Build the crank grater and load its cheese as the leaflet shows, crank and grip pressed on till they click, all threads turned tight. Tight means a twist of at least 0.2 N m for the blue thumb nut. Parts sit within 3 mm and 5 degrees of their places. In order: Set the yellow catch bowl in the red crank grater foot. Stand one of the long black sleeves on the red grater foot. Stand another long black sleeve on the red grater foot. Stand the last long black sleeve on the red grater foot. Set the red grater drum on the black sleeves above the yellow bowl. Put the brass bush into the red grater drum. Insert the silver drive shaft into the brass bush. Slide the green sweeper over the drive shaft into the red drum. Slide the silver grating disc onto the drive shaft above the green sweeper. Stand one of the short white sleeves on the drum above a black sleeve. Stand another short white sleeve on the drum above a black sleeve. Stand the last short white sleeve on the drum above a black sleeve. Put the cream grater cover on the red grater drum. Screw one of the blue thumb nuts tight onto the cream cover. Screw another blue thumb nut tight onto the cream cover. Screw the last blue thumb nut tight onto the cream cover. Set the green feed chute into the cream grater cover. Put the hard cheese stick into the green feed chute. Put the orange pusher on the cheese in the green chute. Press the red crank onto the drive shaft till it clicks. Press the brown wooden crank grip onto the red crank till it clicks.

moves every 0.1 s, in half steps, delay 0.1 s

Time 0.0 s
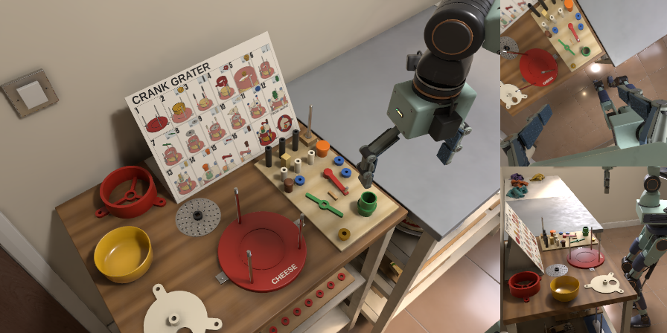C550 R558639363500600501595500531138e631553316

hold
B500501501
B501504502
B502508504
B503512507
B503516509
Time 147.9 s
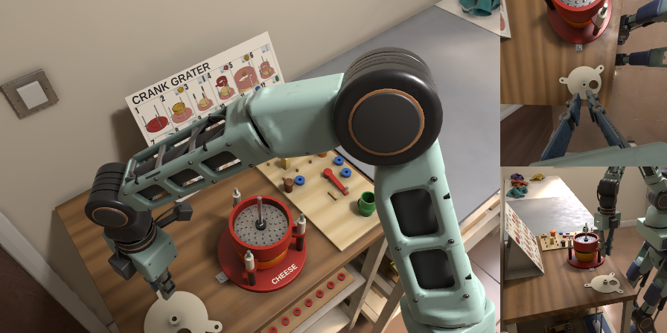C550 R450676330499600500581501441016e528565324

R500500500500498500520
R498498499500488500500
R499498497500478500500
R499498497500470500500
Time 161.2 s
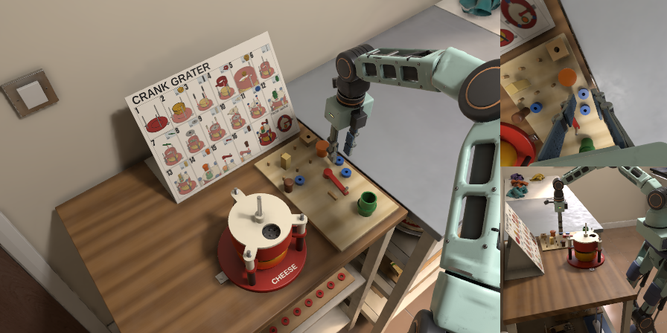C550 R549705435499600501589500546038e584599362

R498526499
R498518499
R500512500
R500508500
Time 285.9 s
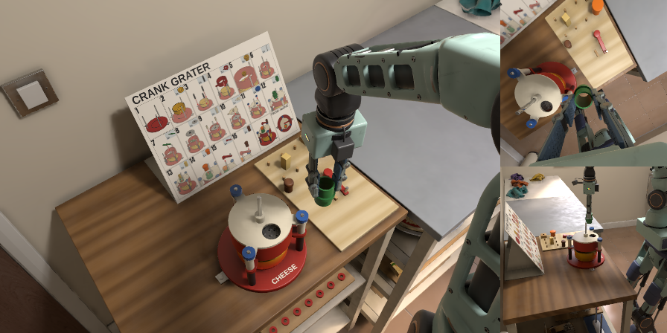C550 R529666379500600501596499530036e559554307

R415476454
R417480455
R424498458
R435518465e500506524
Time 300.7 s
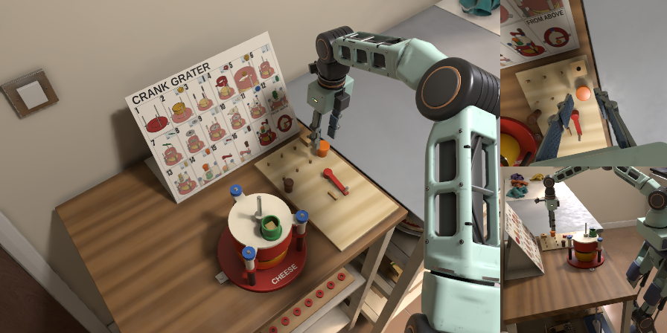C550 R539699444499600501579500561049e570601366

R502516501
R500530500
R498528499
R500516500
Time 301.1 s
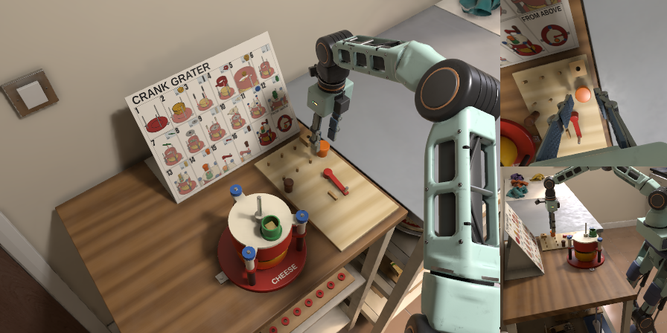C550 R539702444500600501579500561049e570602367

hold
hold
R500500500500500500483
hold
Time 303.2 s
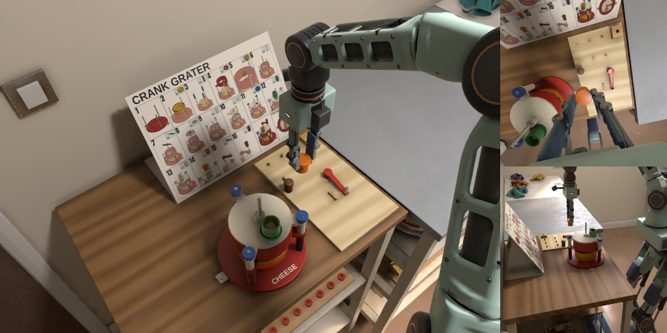C550 R519671401500600502580499560036e566566334

R463444419e481464428
R459444419
R458444416
R460446417
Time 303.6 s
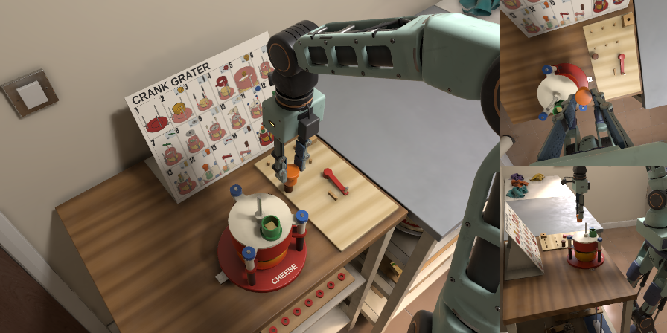C550 R512660386499600501580500560036e561558318

R461456420
R468496434
R476536450
R487550475
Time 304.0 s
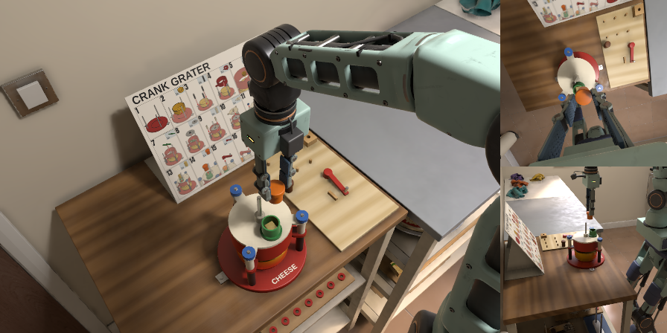C550 R503652366500600501580499560036e554553300

R495542491
R498526499500502500500
R499514502
R500506500
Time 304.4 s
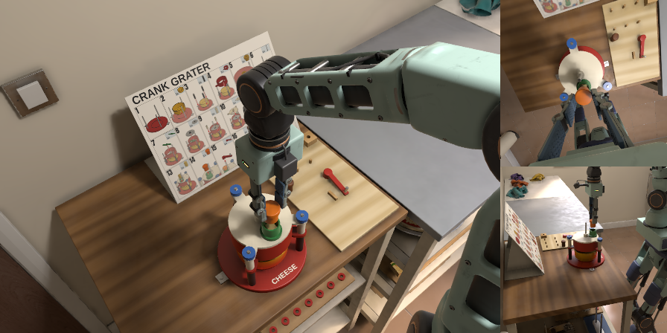C550 R501660363500600500580500559036e555554304

hold
R502500501
hold
R500500500
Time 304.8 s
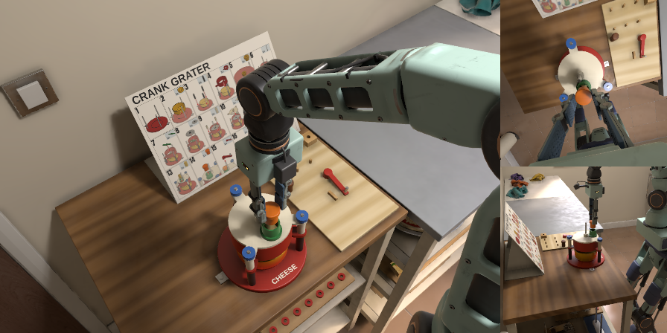C550 R501661363500600501581500559036e555554304

hold
R500504500
R500510500
R500514500
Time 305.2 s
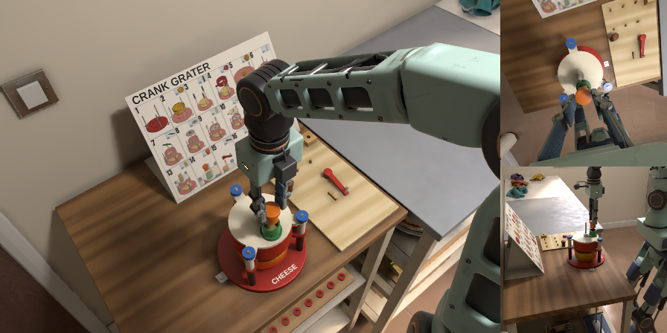C550 R501661363500600501581500559036e555554304

R500516500502500501500
R500518500
R500518500
R499518502
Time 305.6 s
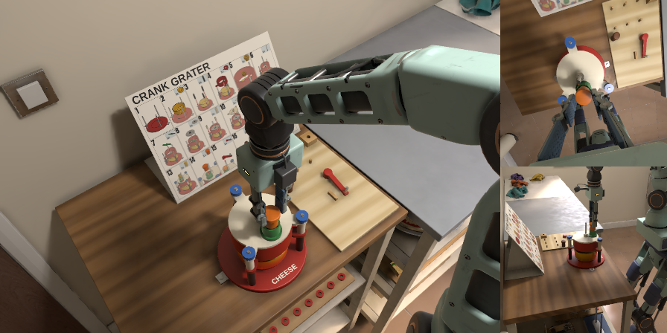C550 R501665363500600501581500559036e555554306

R498514504
R499508502
hold
hold
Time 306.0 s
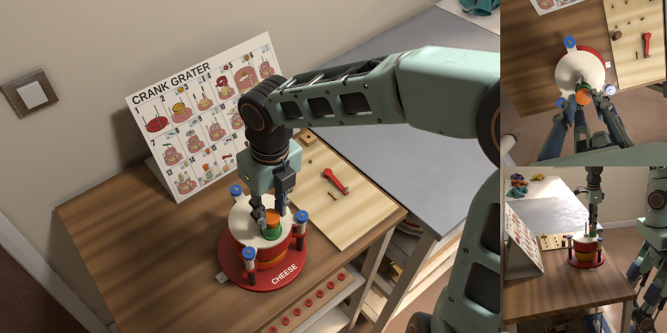C550 R501668364499600501581500559036e556555309

hold
hold
R500500500500500500511
hold
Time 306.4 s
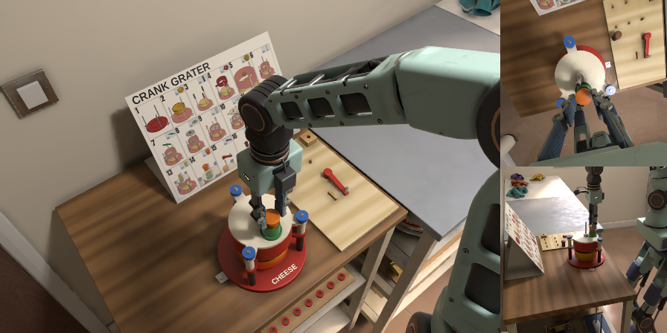C550 R501668364499600501581500559036e556555309

hold
hold
hold
hold
R500464500
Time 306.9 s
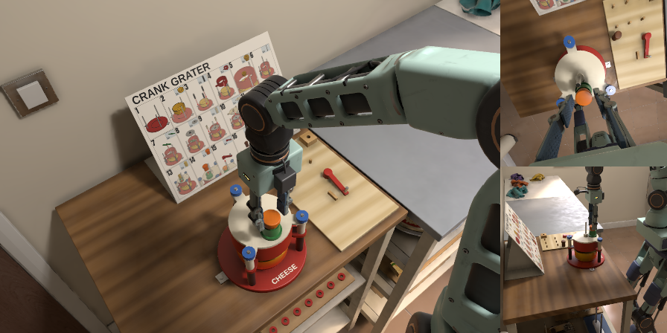C550 R501668364499600501581500559047e556555309

R501428503500500500488
R509418515502500501500
R521432533501500503500
R536480553501500503500
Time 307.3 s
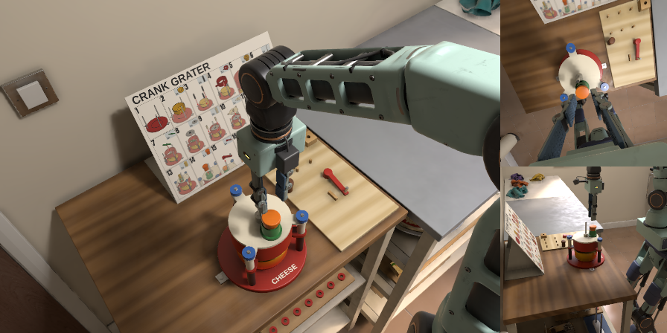C550 R502656365499600502581499559035e554553300

R547534566503502503500e533510556
R551560574503502503500
R550564572505502504500
R547564568505502504500
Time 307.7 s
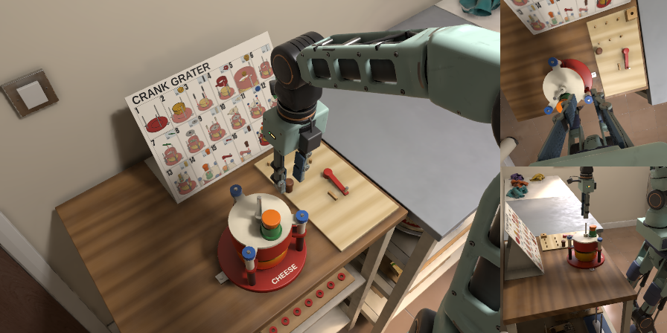C550 R511659378496600504581501558035e560555309

R549564569505502504500
R548564571506502502500
R550564572506502502500
R550564572505502504500
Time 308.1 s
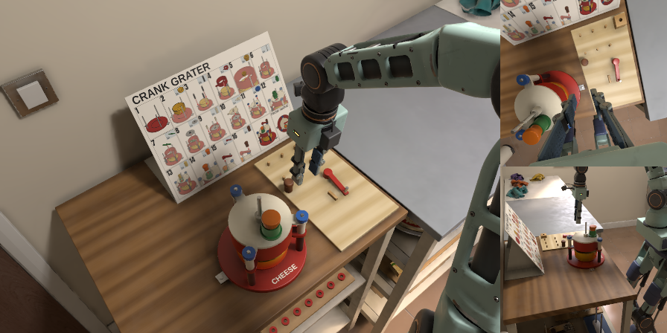C550 R521673393493600506582502557035e567561324

R548564571505502504500e537542560
R548564571506502502500e535546559
R548564571507502503500
R547564568507502503500
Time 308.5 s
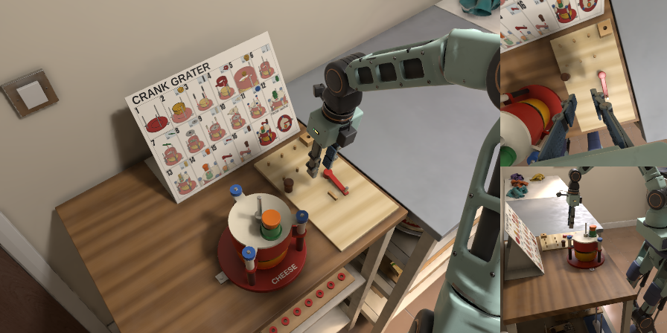C550 R533689411490599509583503556035e575570338

R542562560505502504500
R527550542
R516536524
R506522511
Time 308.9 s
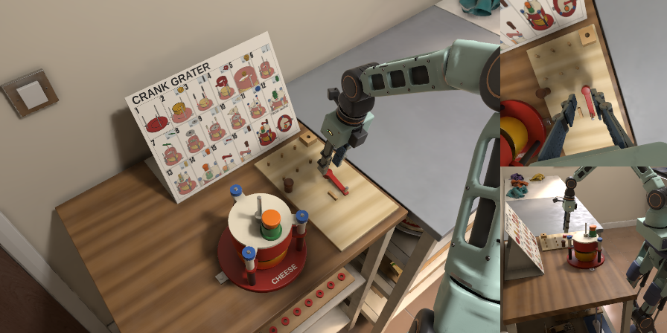C550 R540700421488599511583504555035e580581349

R503514503503500499500
hold
hold
hold
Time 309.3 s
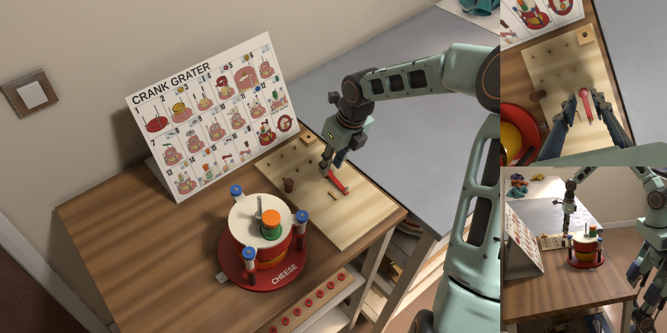C550 R541703423488599512583503555035e580583350

R500500500
R500502500
R497516501
R497530503
R497530503
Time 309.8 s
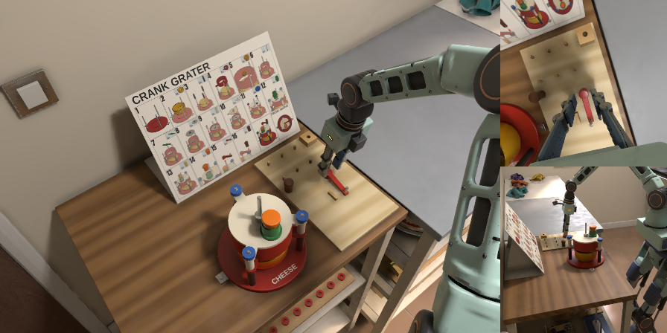C550 R541706423488599512583503555035e580583351

R499520502
R497512501
R499508502
R500504500
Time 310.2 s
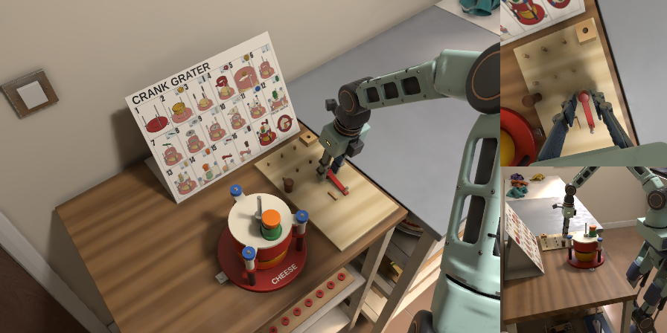C550 R540710423488599512583503555035e579586354

hold
R500500500
R500500500500500500478
R500500500
hold
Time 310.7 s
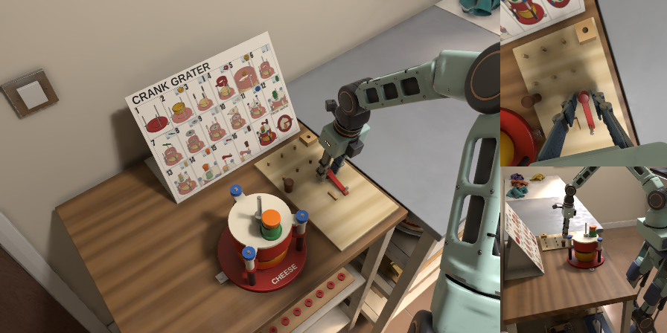C550 R540710423488599512583503555035e579586354

hold
hold
hold
hold
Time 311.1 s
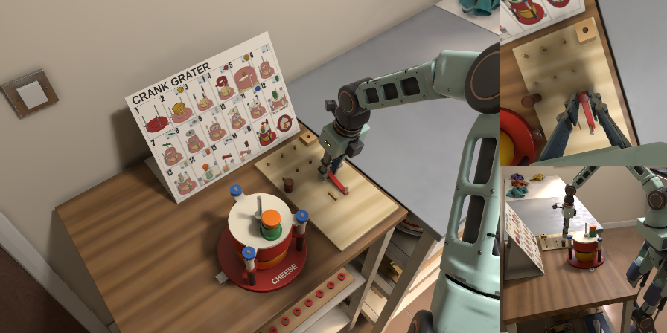C550 R540710423488599512583503555023e579586354

hold
R492472492500496500500
R484444482501492498500
R477440473499480497500e502468470
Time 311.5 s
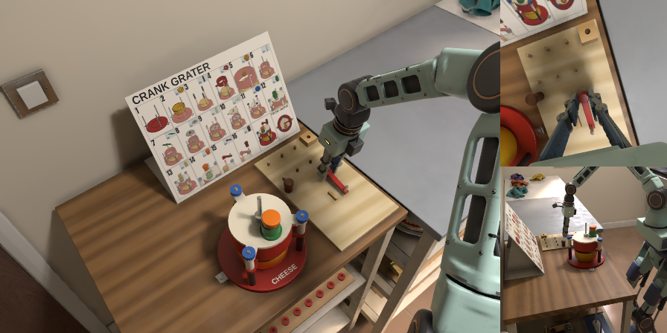C550 R539706422488599512582503557023e579585353

R474454469500468496500e506478476
R471460466500462496500
R466458459499462497500
R464458458499464497500
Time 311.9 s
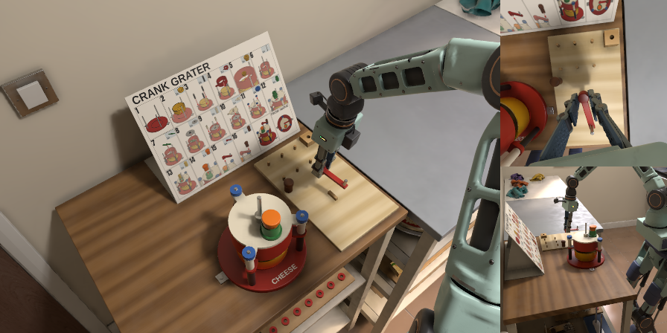C550 R533696415489599510567500575023e579578346

R466460459500462496500
R464458458498462495500
R464458458498462495500
R464458458500462496500
